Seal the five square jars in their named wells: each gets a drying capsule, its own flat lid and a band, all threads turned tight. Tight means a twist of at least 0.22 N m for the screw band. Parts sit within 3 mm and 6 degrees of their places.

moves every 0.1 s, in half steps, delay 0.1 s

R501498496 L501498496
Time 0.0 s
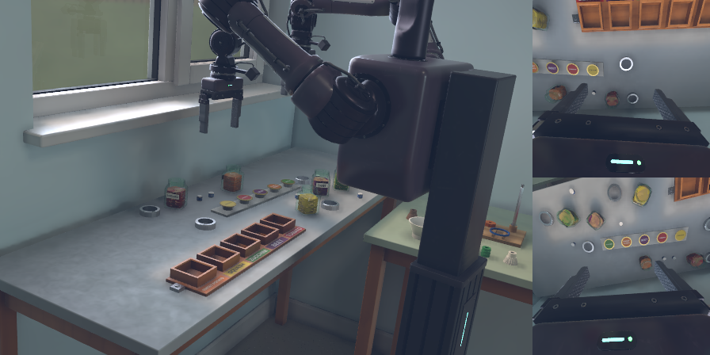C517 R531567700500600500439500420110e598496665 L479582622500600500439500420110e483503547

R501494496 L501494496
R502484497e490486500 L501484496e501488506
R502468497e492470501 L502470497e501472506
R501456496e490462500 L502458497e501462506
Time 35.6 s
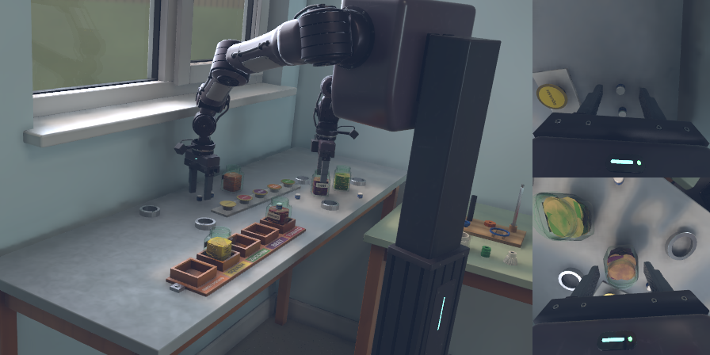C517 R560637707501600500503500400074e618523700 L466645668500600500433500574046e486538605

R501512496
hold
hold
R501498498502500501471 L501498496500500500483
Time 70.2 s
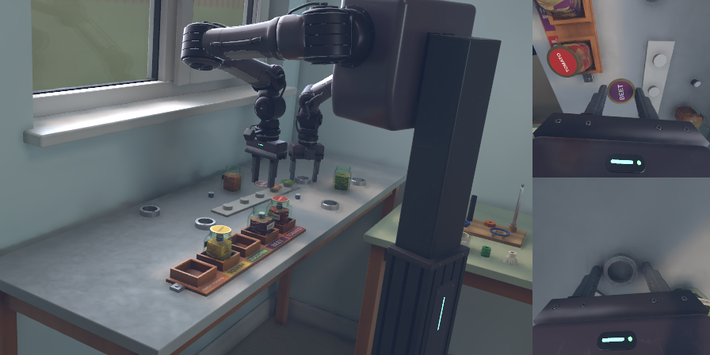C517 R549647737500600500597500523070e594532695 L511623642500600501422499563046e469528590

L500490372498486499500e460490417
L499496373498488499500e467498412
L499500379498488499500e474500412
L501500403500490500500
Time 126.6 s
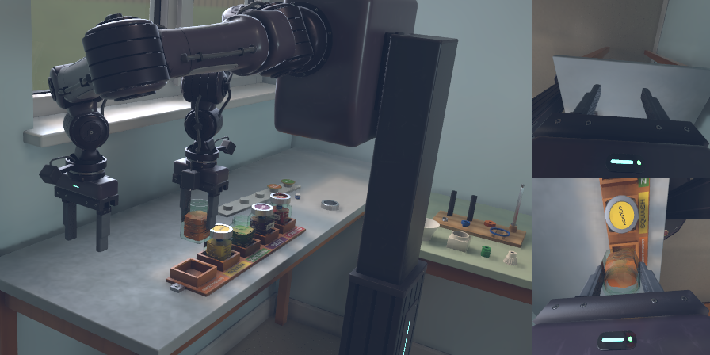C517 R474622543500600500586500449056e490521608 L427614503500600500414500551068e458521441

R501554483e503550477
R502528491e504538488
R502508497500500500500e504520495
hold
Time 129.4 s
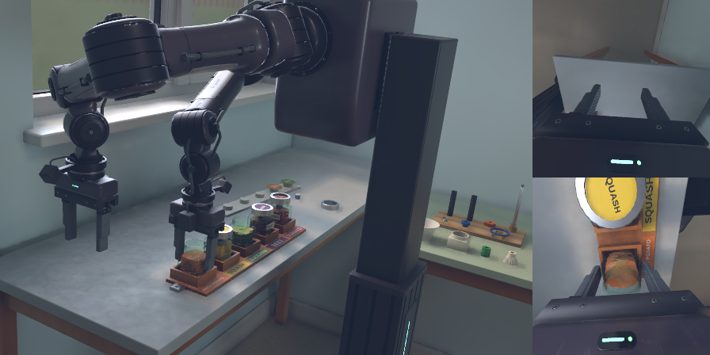C517 R474637541500600500586500449068e492536605 L427614503500600500414500551068e458521441

R502436504
R502418511
R503422532e496444538
R504438558e501434548
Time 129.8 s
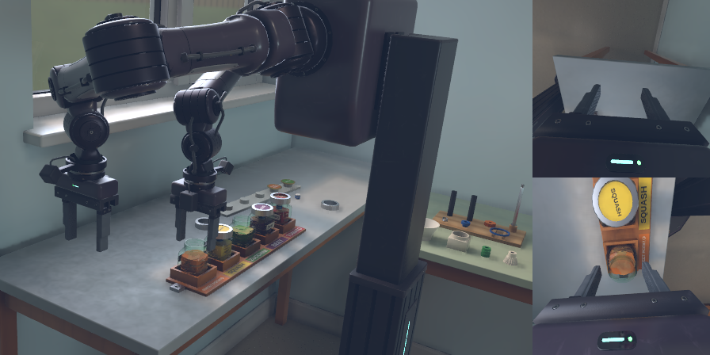C517 R474623543500600500586500450068e491527611 L427614503500600500414500551068e458521441

R502470590e515454572
R502500612
R502514622
R502520622
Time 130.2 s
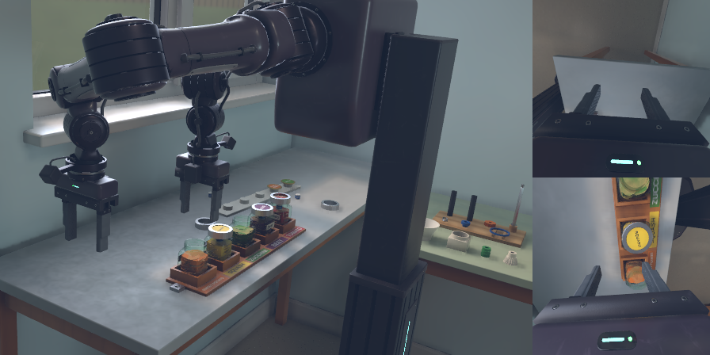C517 R474618564500600500586500449068e498520631 L427614503500600500414500551068e458521441

R504522624
R502522622
R502522622
R504522624
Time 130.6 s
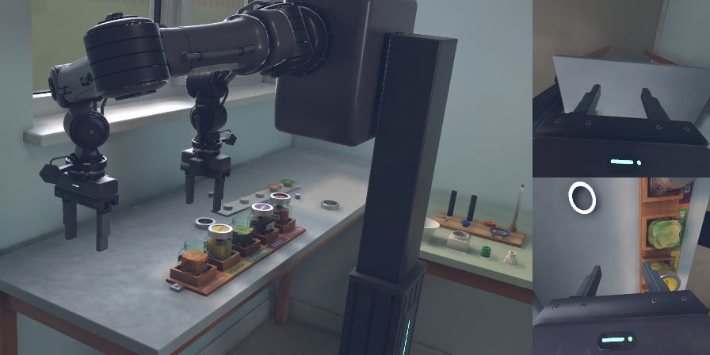C517 R474623591500600500586500450068e511519648 L427614503500600500414500551068e458520441

R503522625
R503522625
R502522622
R502520622e545494527
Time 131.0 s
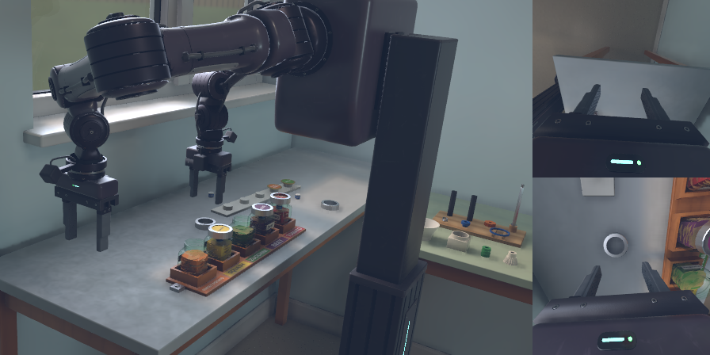C517 R474628616500600500586500450068e522519657 L427614503500600500414500551068e458520441

R502520622e535494519 Le498504503
R502522622e525502514
R504522624e520508510
R501520624e509508504
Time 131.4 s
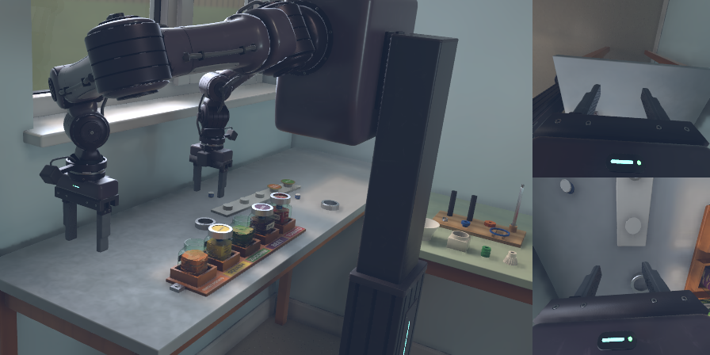C517 R474633647501600500586499450068e532519663 L427614503500600500414500551068e458521441

R503522621
R502518610
R501512584
R500508553e495524494
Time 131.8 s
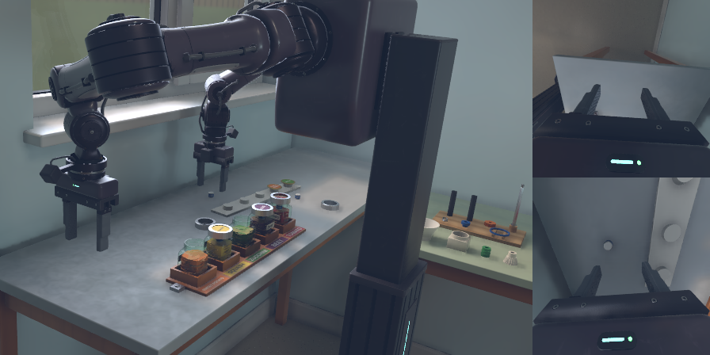C517 R474638673500600500586500449068e532522662 L427614503500600500414500551068e458521441

R502504524
hold
hold
R503498500
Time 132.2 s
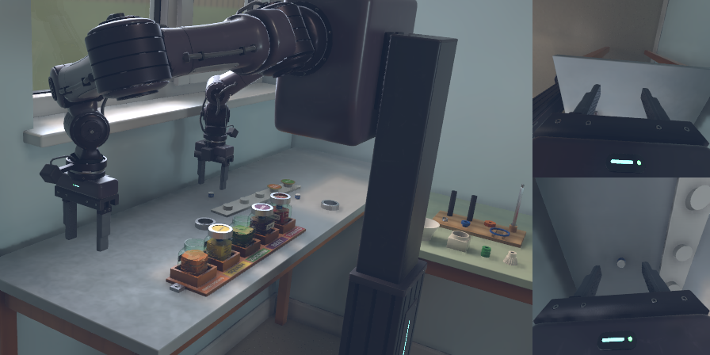C517 R474639678500600500586500450068e532524662 L427614503500600500414500551068e458521441

hold
R503506500500500500461
R503518500
R503526500
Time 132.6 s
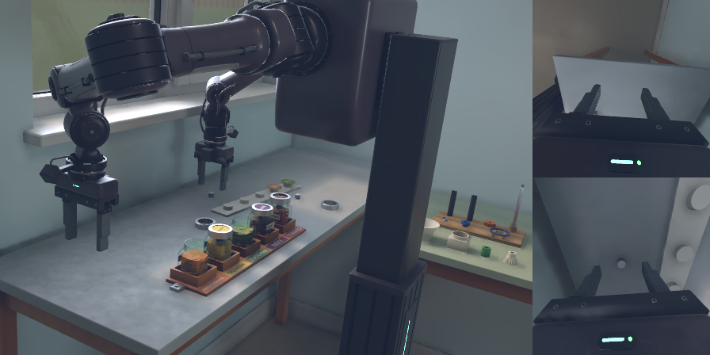C517 R474641678500600500586500449068e532525662 L427614503500600500414500551068e458521441

R504524498
R501514498
R501504498
hold
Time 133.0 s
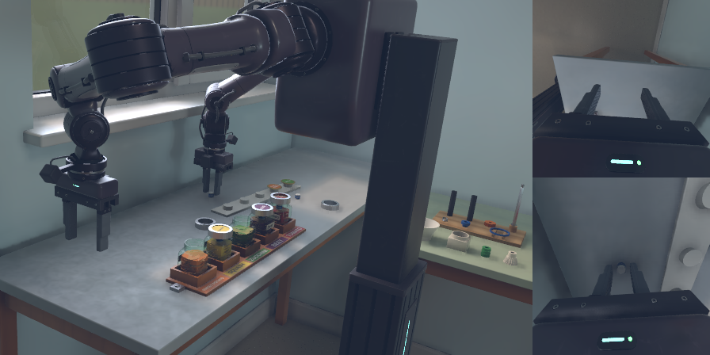C517 R474645678500600500586500450029e530528661 L427614503500600500414500551068e458521441

hold
hold
R503498500500502500483
hold
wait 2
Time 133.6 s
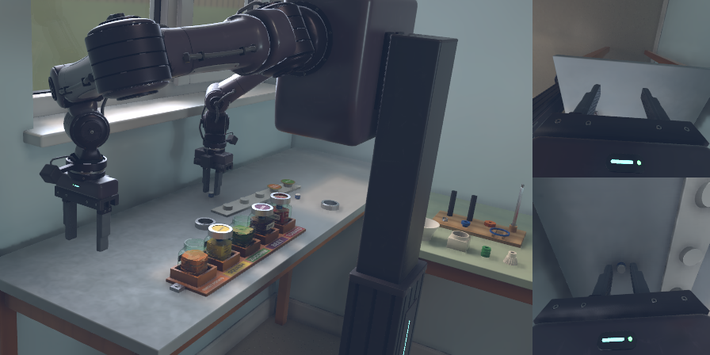C517 R474645678500600500586500449026e530527661 L427614503500600500414500551068e458521441

hold
hold
R503490500500500500496
R504476498
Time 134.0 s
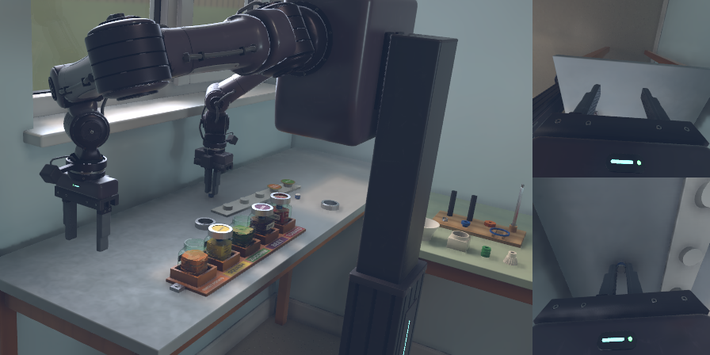C517 R474644678500600500586500449015e531527661 L427614503500600500414500551068e458521441

R503462482
R503454457
R503458427
R500470397e506482502
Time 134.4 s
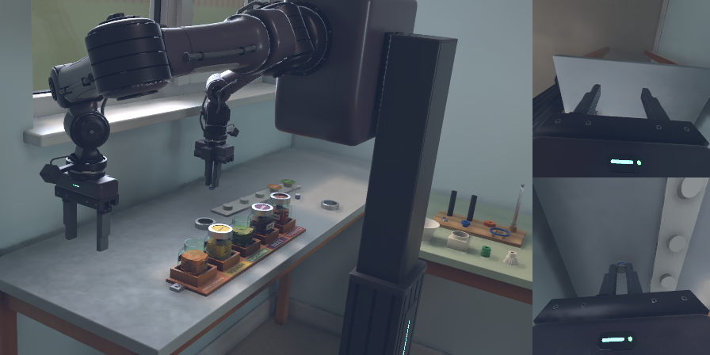C517 R474635668500600500586500449015e535521664 L428614503500600500414500551068e458521441

R501478380e492488497
R502482376e479494491
R502484376
R501484377
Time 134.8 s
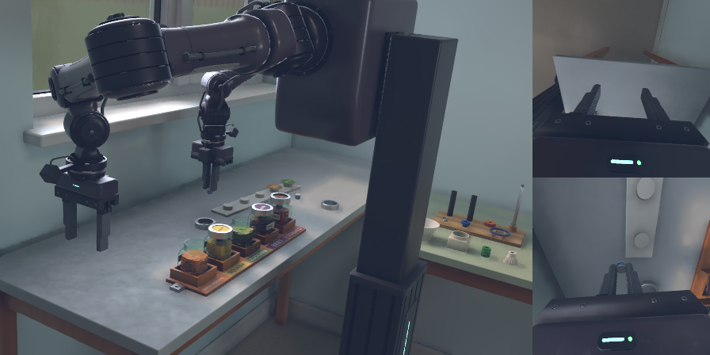C517 R474631645500600500586500449015e533520663 L427614503500600500414500551068e458521441

R503484377
R503484377
R503484377e444506465
R503482377e439502458
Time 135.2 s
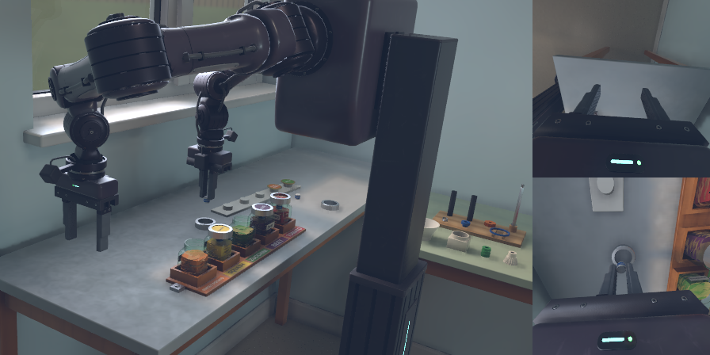C517 R474627613500600500586500449015e522522657 L427614503500600500414500551068e458521441

R502482378
R502482376
R503484377499498502500
R502484378
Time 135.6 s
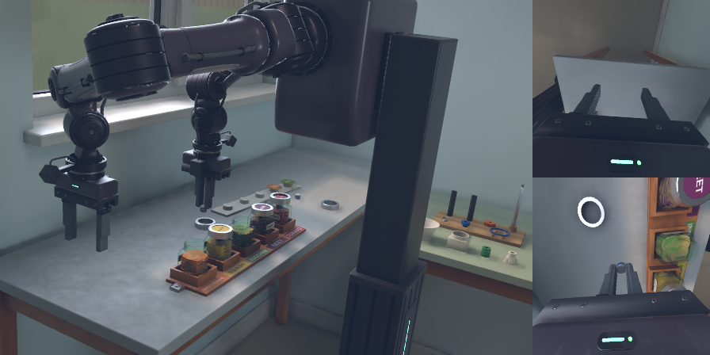C517 R474624585500600500586500449015e508525644 L427614503500600500414500551068e458521441

R502482378e437504411
R503482377e435480397
R502486378e446488396
R503490384
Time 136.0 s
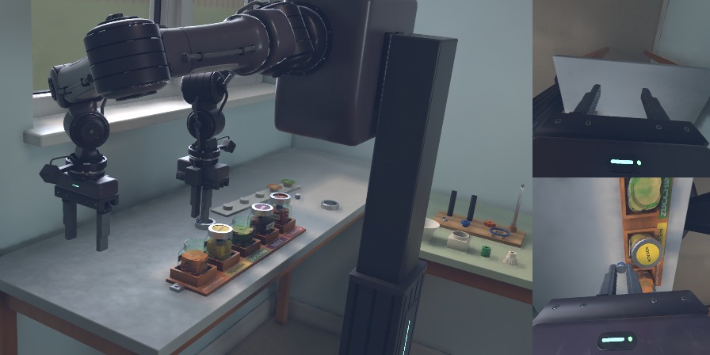C517 R474620558500600500586500449015e495524623 L427614503500600500414500551068e458521441

R504494402
R504498432
R504502462
hold
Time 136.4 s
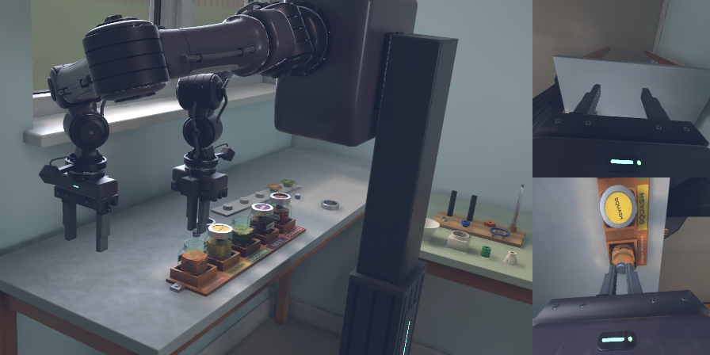C517 R474620542500600500586500449015e491526610 L427614503500600500414500551068e458521441

R503500500
hold
hold
R503510500
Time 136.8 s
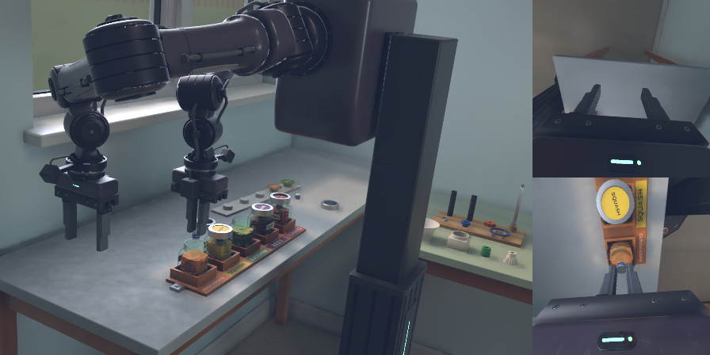C517 R474620541500600500586500449015e491526608 L427614503500600500414500551068e458521441

R503524500
R504528501502500501500
R503524502
R503518502
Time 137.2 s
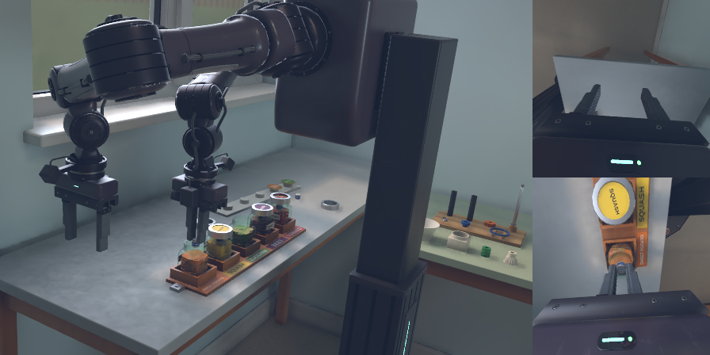C517 R475626541500600501586501449015e491529607 L427614503500600500414500551068e458521441

R503514500
R502508501
hold
hold
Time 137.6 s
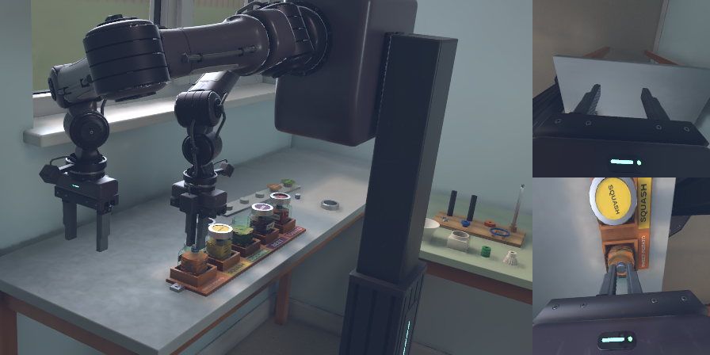C517 R474628541499600500586501449015e491530606 L427614503500600500414500551068e458521441

hold
R504498501500500500510
R504498501500500500503
hold
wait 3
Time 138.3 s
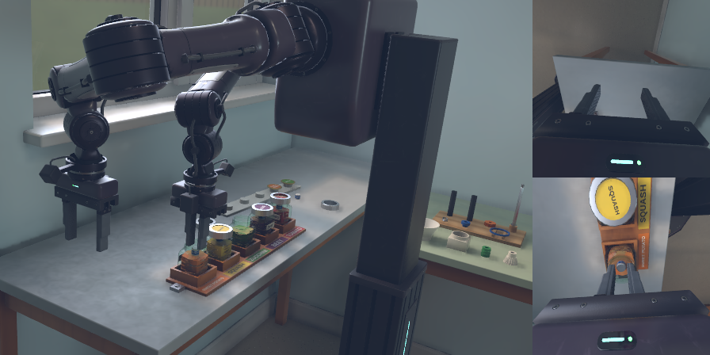C517 R475628541500600500586501449018e491530606 L427614503500600500414500551068e458521441

hold
hold
R502500501500500500493
hold
R503498500
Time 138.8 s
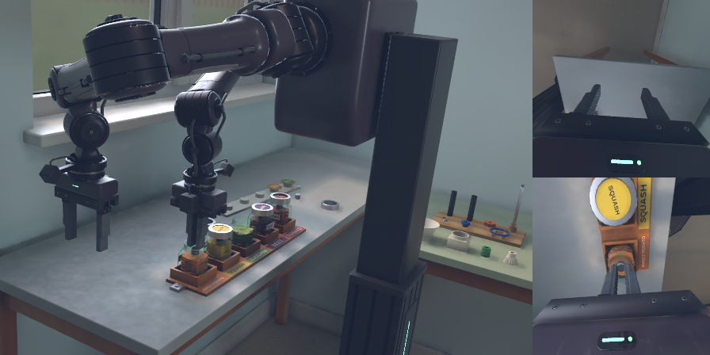C517 R474628541500600501586500449011e491530606 L427614503500600500414500551068e458521441

hold
R504490501
R503476502
R502466501500500500503
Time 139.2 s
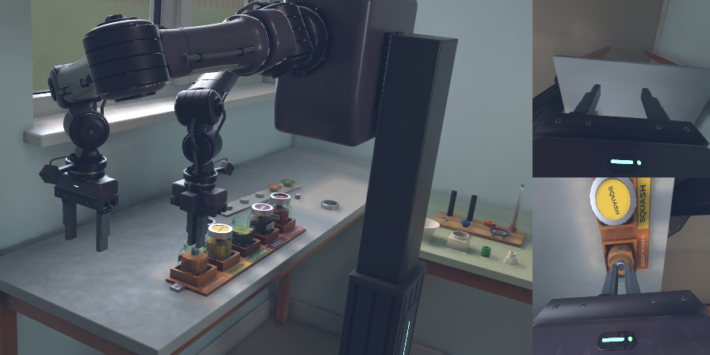C517 R475626541500600501586501449011e491529607 L427614503500600500414500551068e458521441

R503466500
R504476501
R503488500
hold
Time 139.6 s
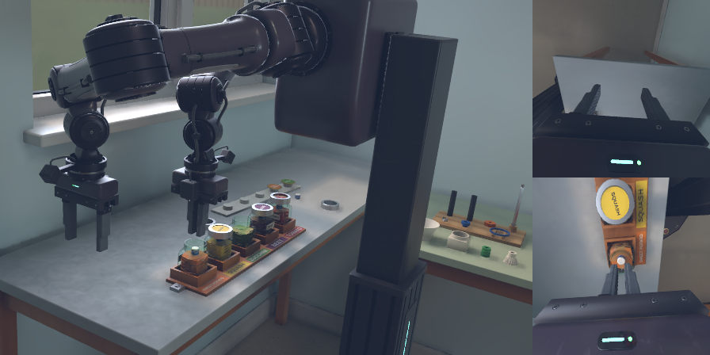C517 R475621541500600500586500449014e491527608 L427614503500600500414500551068e458521441

hold
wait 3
R505486504500500500540e499488502
R506472512500500500540e499476512
R512470537500502500540e501458531
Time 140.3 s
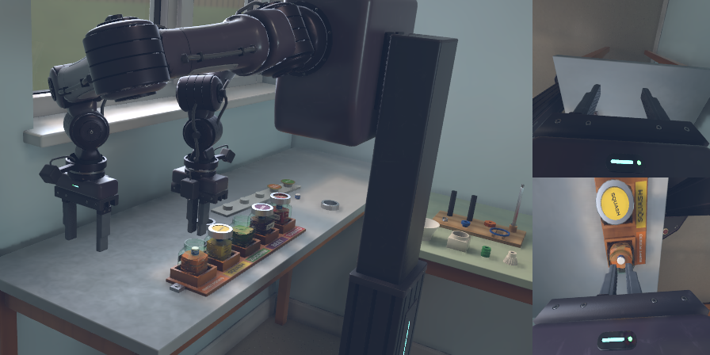C517 R475619541500600500586500449014e491524609 L427614503500600500414500551068e458521441

R523476565500500500540e511458561
R531490594500500500540e524476584
R537506614500500500527e537488596
R539512618e549490600
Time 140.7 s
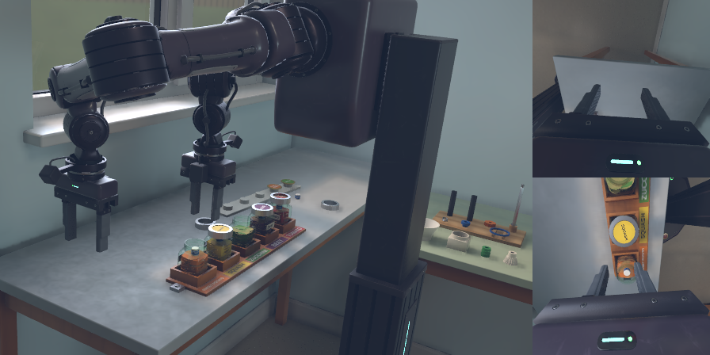C517 R480615558500600501586500449057e496518627 L427614503500600500414500551068e458521441

R540512619e560492599
R539512618e570488596
R537512616e583496596
R539512618
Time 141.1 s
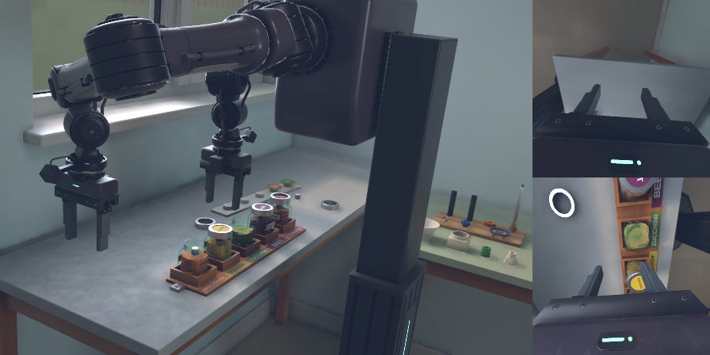C517 R488618585500600500586501449062e512516649 L427614503500600500414500551068e458521441

R539514618
R539512620
R539514618
R537516616
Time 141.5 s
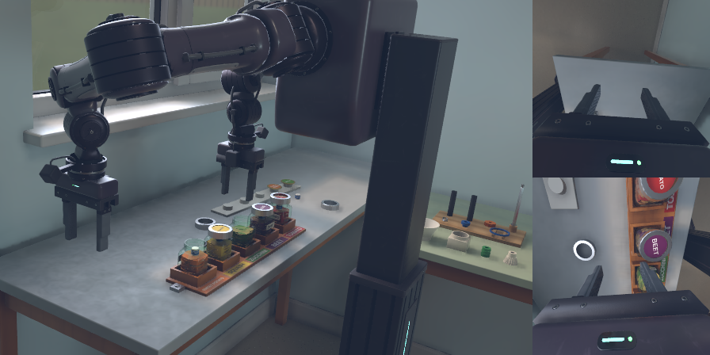C517 R496621611500600500586500449062e536514665 L427614503500600500414500551068e458521441

R537518616
R537518616e608514520
R537520616
R538522615
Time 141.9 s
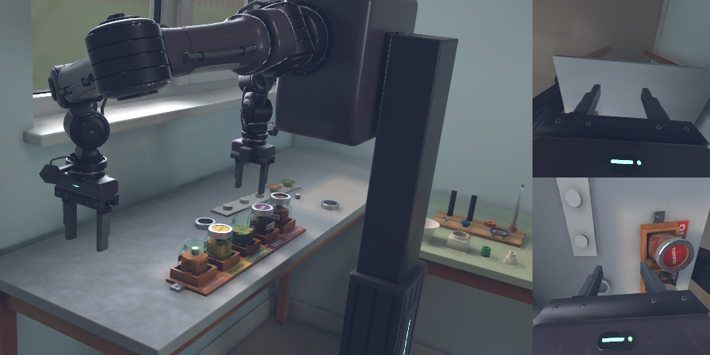C517 R504625638500600500586500449062e560516670 L427614503500600500414500551068e458521441

R538520615500500500500e570510498
R539520618
R539520618
R535520615
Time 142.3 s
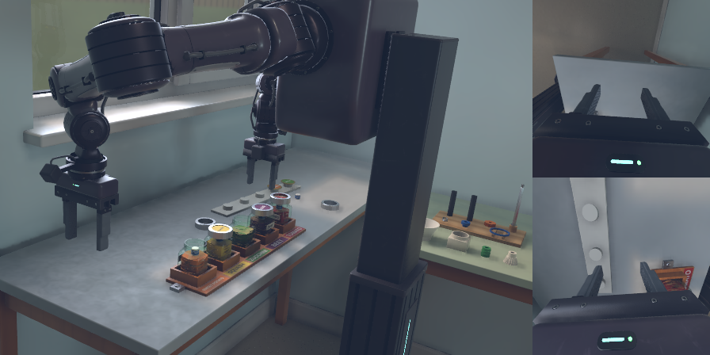C517 R512630664500600500586500449062e574518669 L428614503500600500414500551068e458521441

R535520615
R533518611
R532518603
R526512578
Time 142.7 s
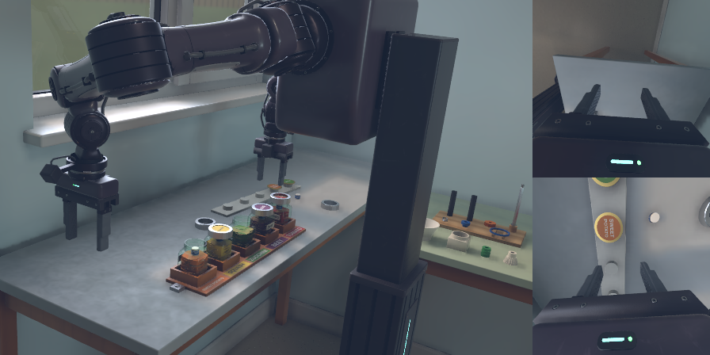C517 R520635689500600500586500449062e574519669 L428614503500600500414500551068e458521441

R518506549
R509502522
hold
R500498497
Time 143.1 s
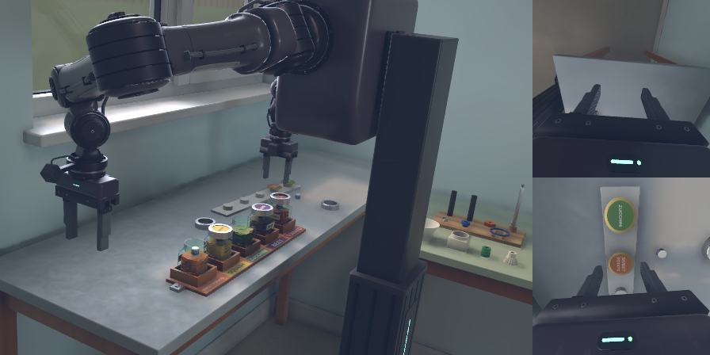C517 R523637699500600500586500449062e573520669 L428614503500600500414500551068e458520441

hold
hold
hold
R500498497
hold
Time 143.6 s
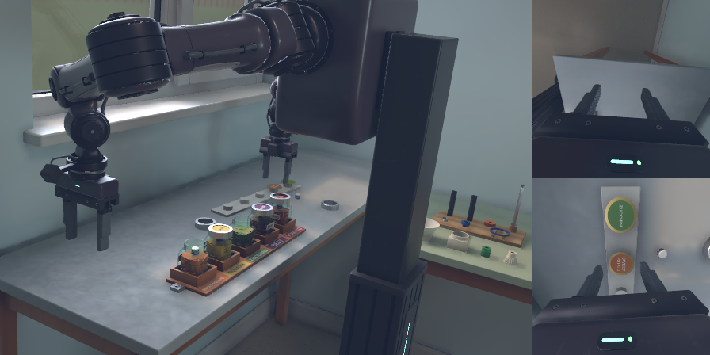C517 R523637699500600500586500449062e573520669 L428614503500600500414500551068e458520441

R501498496
hold
R501498498
hold
R501506498
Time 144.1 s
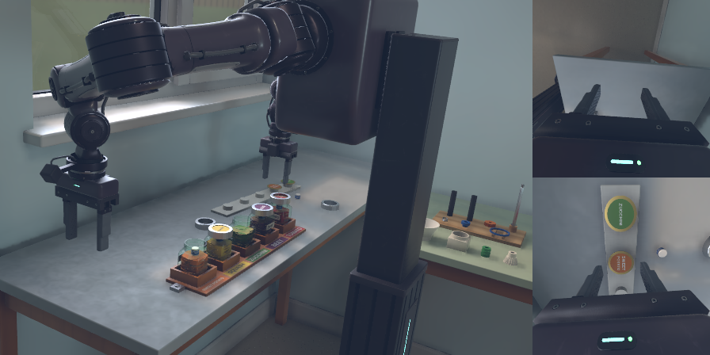C517 R523637699500600500586500449062e573520669 L428614503500600500414500551068e458521441

R501518498
R503524500
R503522500
R501514498
